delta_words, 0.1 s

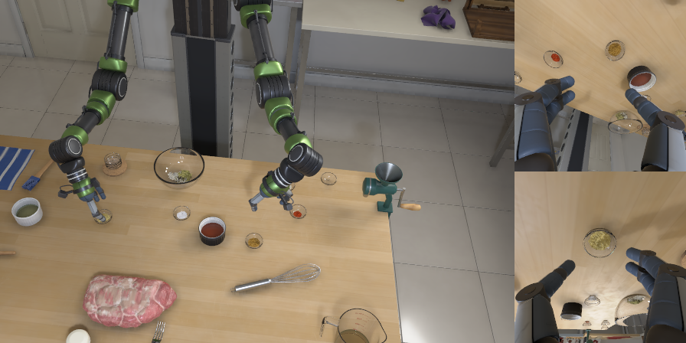R -452 1340 1047, 26 96 8, -29 0 96, 73, tips 0 -46 145, 12 45 147, -12 45 147. L 92 1210 981, -11 97 23, -90 1 -44, 73, tips 0 46 145, 12 -44 147, -12 -45 147. Base. Camera 1412, 4 74 68, 100 -5 0

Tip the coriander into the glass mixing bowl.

R left 2 down 15 tipleft 1 close 5t500505500i500496500m500496500 L right 0 open 1t500501500i500500500m500500500 B500500500
